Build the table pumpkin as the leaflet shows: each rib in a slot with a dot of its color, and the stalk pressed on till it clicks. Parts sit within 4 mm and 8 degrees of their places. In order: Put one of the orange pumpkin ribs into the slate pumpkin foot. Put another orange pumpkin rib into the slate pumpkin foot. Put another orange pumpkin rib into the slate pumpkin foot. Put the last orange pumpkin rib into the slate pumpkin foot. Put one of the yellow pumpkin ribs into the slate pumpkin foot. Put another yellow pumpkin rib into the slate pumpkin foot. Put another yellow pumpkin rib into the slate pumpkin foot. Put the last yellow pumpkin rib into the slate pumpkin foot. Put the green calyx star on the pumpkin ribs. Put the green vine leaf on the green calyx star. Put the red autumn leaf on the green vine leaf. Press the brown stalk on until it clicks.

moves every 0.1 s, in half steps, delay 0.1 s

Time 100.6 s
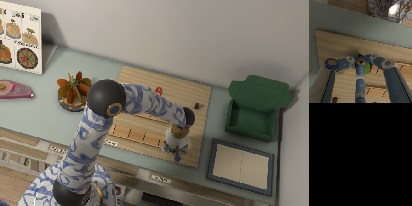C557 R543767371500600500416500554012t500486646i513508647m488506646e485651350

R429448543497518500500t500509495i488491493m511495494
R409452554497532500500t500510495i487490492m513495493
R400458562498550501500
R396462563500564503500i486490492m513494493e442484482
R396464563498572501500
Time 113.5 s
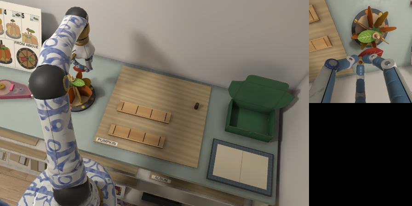C557 R449734441500600500442500582012t500487647i511506646m487507647e449654361

R449506502498494501500t500508496i492497496m511493494
R474516501
R490512501
R497504500
hold
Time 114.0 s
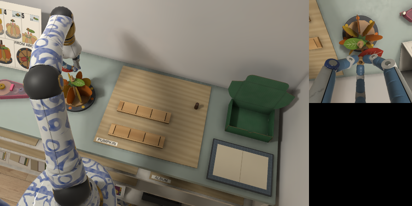C557 R441736441500600499440500580012t500487647i512507646m487507647e446655362

hold
R497502490500496500500
R493504480502492499500
R492506475502492499500
R490510477500494500500
R494510484500496500500
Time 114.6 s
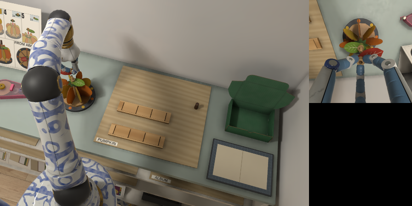C557 R440737437500600500436500577012t500487647i512507646m487507647e446652358

R498512491
R499514498
R500518500
R500512500
hold
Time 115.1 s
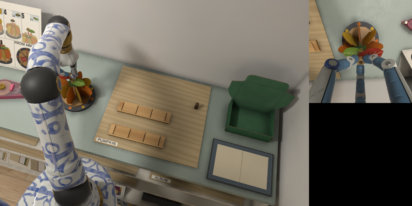C557 R439741436500600500435500576012t500487647i512507646m487507647e446652358

R500500500
Rt499507496m512493493
hold
R500508500
R500518500
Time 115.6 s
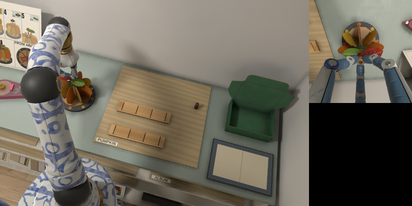C557 R439742436500600500435500576012t500487646i512507646m487507647e446653359

R500520500
R500514500t499506497i494497497m509495495
R500508500t500502499i498499499m503498498
R500506500t500499500i501500500m499500500
Rt500499500i501501500m499500500
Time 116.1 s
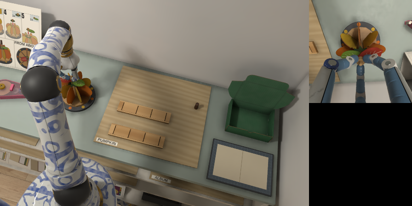C557 R439746436500600500435500576014t500486646i513508646m486508647e446653360

Rt500498500i501501500m499501500
Rt500498500i502501500m498501500
Rt500498500
Rt500498500
R500498500t500498500i502501500
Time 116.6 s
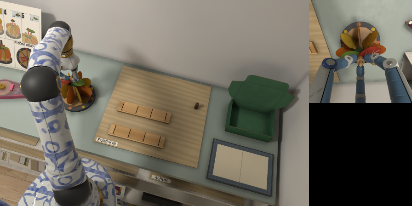C557 R439746436500600500435500576020t500483646i515509646m484509647e446653360

R502490499t500496500i503502500m498501500
R502478499t500498500i502501500m499501499
R500458500t500496500i503502500m497502499
R503442500
R521448497i502501500m498501500
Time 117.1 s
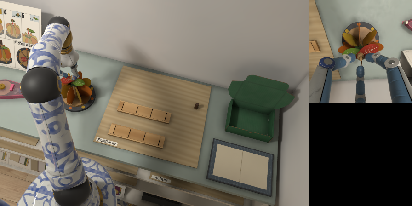C557 R439738436500600500435500576027t500478647i518511646m481511646e447652357

R547466496
R577490497
R603508493500502500500
R618520493500506500500e527498501
R624526491500508500500
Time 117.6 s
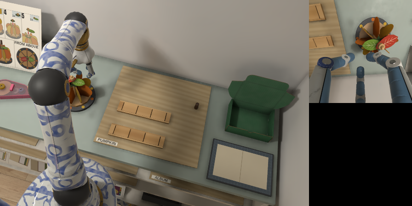C557 R461735434500600500437500578029t500477647i519511646m481511646e454650356

R623532492500508500500
R624532494500510500500
R623532492500510500500
R623532492502510499500
R624532494502510499500
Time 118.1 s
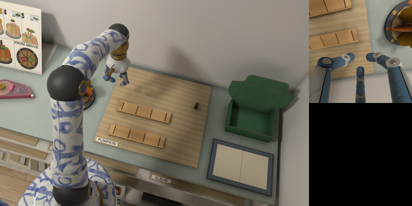C557 R495744432499600500444499583029t500477647i519511646m481511646e464653361

R624532494500512497500
R625534492499512498500
R623534492500510500500
R623534492502510499500
R623532492502510499500e562546529
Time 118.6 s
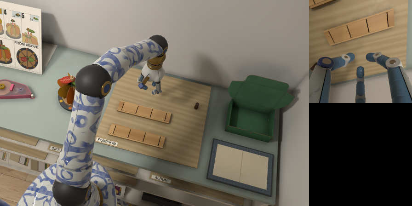C557 R528753430499600500452500588029t500477647i519511646m481511646e480663370

R624532491502510499500e566554528
R623532492502510499500
R623532492502508499500
R617530492502506499500
R600526493502504499500
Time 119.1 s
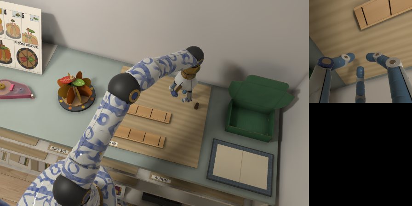C557 R560762427499600499459500591029t500477647i519511646m481511646e501681375

R583520495
R560514496503502497500
R540510497
R518504500
hold
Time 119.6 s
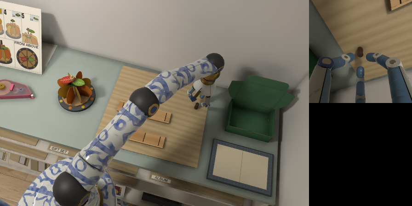C557 R575766426500600500460500592029t500477647i519511646m481511646e512694375

hold
R500498500500500500500
hold
hold
R495510497
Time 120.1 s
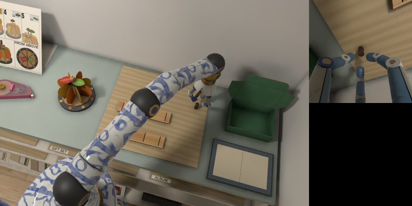C557 R575766426500600500460500592029t500477647i519511646m481511646e512694374

R492520494
R492526494
R496528495t500503500i498499500m502499500
R499528498t500505500i496497500m504498500
R500524500
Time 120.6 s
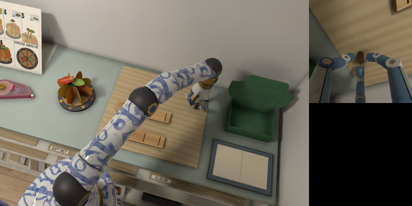C557 R574772425500600500460500592025t500480647i518510647m482510646e511693375

R500514500t500505500i496497500m504498500
Rt500505500i496498500m504498500
Rt500505500i496498500m504498500
Rt500505500i495498500m504498500
Rt500505500i495497500m504498500
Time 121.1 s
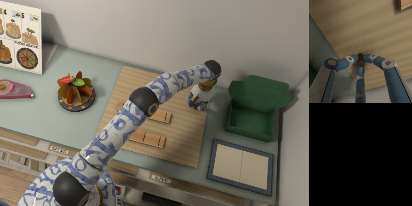C557 R574774425500600500460500592013t500487647i513507647m487508647e511694375

Rt500503499i496498498m504498498
Rt500507496i490494494m510494494
Rt500511493i485491490m516491490
Rt500512493i484491490m516491490
R499492498i485491490
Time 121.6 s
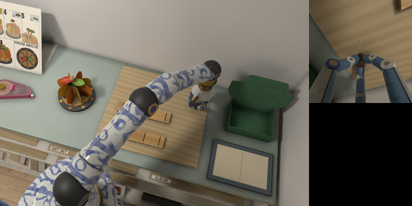C557 R574774425500600500460500592010t500488646i511506646m488507646e511694375

R500482500
R500464500
R494452500
R470444502
R440440507
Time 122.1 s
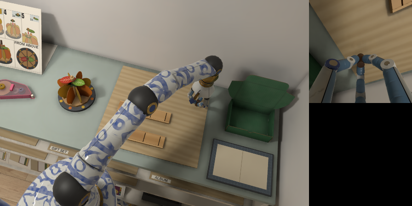C557 R571764425500600501460499592010t500488646i511506646m488507646e509688374

R406446510497498500500e423422503
R381452512e406418499
R369458513e406422489
R364462511e411432482
R366466513
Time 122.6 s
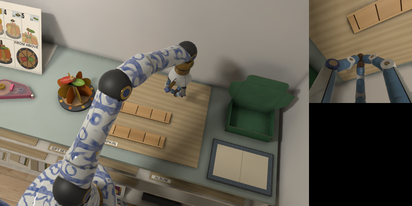C557 R541752428501600500460500592010t500488646i511506646m488507646e486667372

R364466514
R366468513
R363468513
R366466513
R366466513497500500500
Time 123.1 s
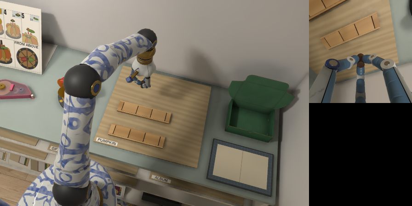C557 R505743432500600501460499592010t500488646i511506646m488507646e467655363

R367466511
R367466511
R367466511e452490484
R369468513
R369472513
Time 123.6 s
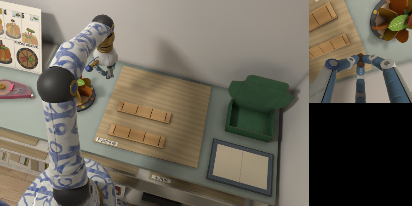C557 R469734435501600500460500592010t500488646i511506646m488507646e454651358

R373476512
R389486512
R410500509
R441512506
R469518503
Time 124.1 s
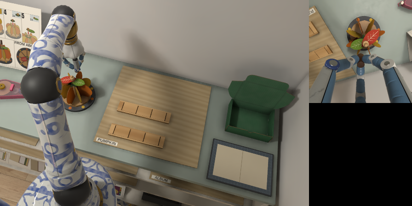C557 R443732438501600500460500592010t500488646i511506646m488507646e446652358

R489514502
R497506500
hold
hold
R499500496
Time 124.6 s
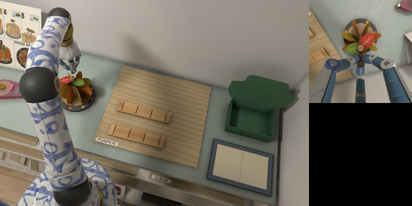C557 R441734438500600500460500592010t500488646i511506646m488507646e445653359

R495502491
R492502491
R492504491
R496508493
R499510496i485492491m515491490
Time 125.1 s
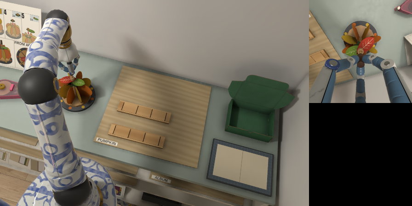C557 R439735436500600500460500592010t500488646i511506646m488507646e445652357

R500514500
R500518500
R500512500
hold
hold
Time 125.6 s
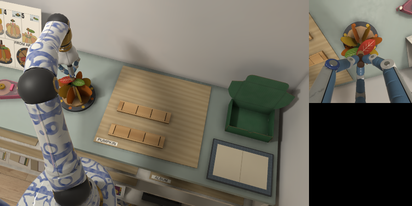C557 R439738436500600500460500592010t500488646i511506646m488507646e445652358

R500506500t500514492i482491488m518489488
R500512500t500519488i476487482m524486482
R500514500t500520487i475486481m525485481
R500514500t500520488m526485481
R500518500i476486482
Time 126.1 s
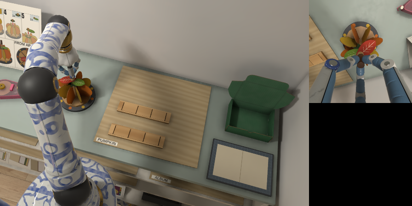C557 R439740436500600500460500592008t500489645i510506645m488507645e444653358

R501520502
R501520502
R501518502
R501510502
R501502502
R501502502
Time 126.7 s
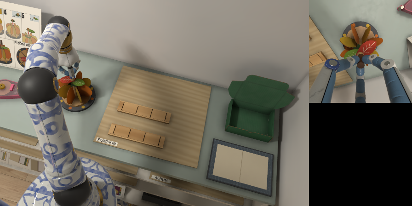C557 R439740436500600500460500592008t500489645i510506645m488506645e445653358

hold
hold
R501500502
R501496502
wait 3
Rt500511494i487492492m514492492
Rt500501500i499500500m501500500
Rt500499500i501500500m499500500
R500500500t500499500i501501500m499501500
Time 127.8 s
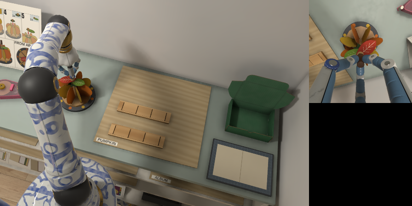C557 R439740436500600500460500592013t500486647i513507646m487507646e445653358

Rt500498499i501501499m499501499
Rt500498499i501501499m498501499
Rt500493500i505503500m495503500
Rm495503501
Rm497502501
Rt500497500i504502501m497502501
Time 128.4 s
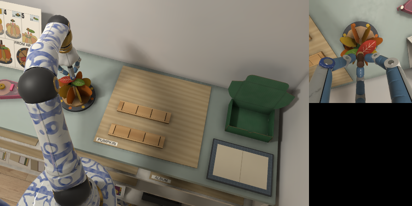C557 R439740436500600500460500592025t500479646i517510646m482510646e445653358

R502492499498500501500t500495500i505503500m496503500
R502484499t500497500i503502500m497502500
R502466499t500493500i507504500m493504500
R502448496t500489500i510506500m490506500
R504430483t500488500i511507500m489506500
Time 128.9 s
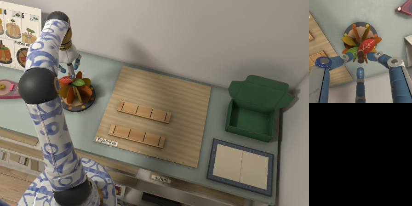C557 R439733436500600499460500592042t500471646i525514646m475514646e446651356

R506420471
R507428457t500496500
R509444452499500498500
R507462459
R505476472
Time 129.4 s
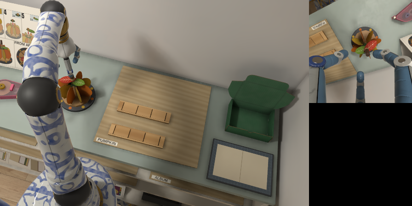C557 R441716425500600500460500592060t500462646i533519646m467519646e450645345

R503490485
hold
hold
hold
hold
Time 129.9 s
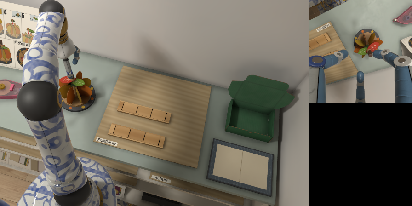C557 R442715424500600499460501592060t500462646i533519646m467519646e450645343

hold
hold
hold
hold
hold
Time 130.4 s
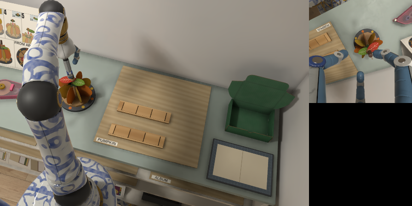C557 R442715424500600499460501592060t500462646i533519646m467519646e450645343

hold
hold
hold
hold
hold
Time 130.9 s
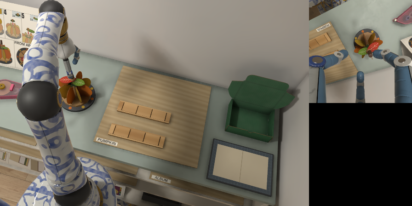C557 R442715424500600499460501592060t500462646i533519646m467519646e450645343

done
